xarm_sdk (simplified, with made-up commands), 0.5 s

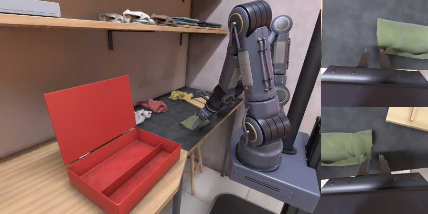R 325 -189 46, 49 -6 -87, -11 -99 0, 24. L 350 63 49, 50 -6 -87, -11 -99 0, 24. Base. Camera 57 845 471, 51 -77 -38, -83 -56 2
right.set_servo_cartesian([325.2, -189.4, 46.3, 180.0, -29.9, -6.5])
right.set_gripper_position(184)
left.set_servo_cartesian([349.6, 63.5, 49.3, 179.8, -30.0, -6.3])
left.set_gripper_position(183)
base.move(0.0, 0.0, 0.0)

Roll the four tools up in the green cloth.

right.set_servo_cartesian([345.8, -212.5, 72.2, 179.7, -19.4, -6.5])
right.set_gripper_position(276)
left.set_servo_cartesian([369.2, 78.9, 74.0, 180.1, -19.5, -6.3])
left.set_gripper_position(391)
base.move(0.0, -0.2, 0.0)
